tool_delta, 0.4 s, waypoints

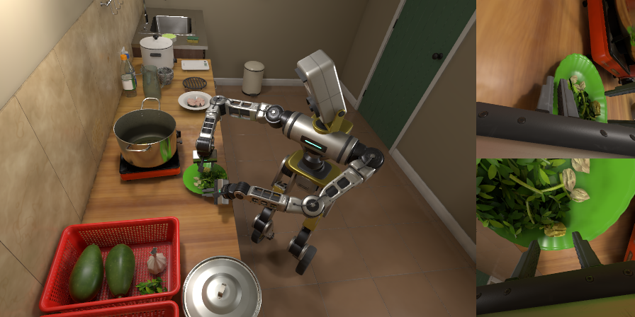R -77 979 985, 1 94 35, -99 5 -10, 52. L -67 1008 830, -77 54 33, -5 -58 82, 9. Camera 1844, 6 68 73, 100 -9 0

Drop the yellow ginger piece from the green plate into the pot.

R501500542500487500500 L499500501500500500501
